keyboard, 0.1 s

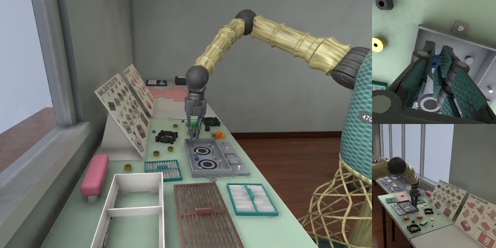R 46 353 802, 0 100 0, 99 0 11, 10. Base. Camera 426, 1 36 93, 100 -4 0

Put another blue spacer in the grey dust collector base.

> f2 s1 k1 x2
